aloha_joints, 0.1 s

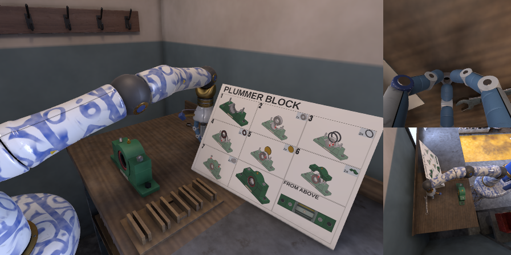R joints 18 71 36 33 -34 82 -22, 706 -99 875, 1 0 -100, 92 38 1, 13, tips 0 -14 146, 12 7 146, -13 7 146. Torso joints 497. Base. Camera 51 -475 1292, 75 50 -43, 56 -83 1
[0.315, 1.236, 0.627, 0.568, -0.596, 1.426, -0.380, 0.09, 0.000, -0.014, 0.146, 0.012, 0.007, 0.146, -0.013, 0.007, 0.146, 0.497, 0.000, 0.000, 0.000]

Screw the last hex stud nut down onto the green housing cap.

[0.315, 1.209, 0.640, 0.557, -0.597, 1.465, -0.486, 0.00, 0.000, -0.010, 0.144, 0.006, 0.003, 0.143, -0.007, 0.004, 0.143, 0.497, 0.000, 0.000, 0.000]
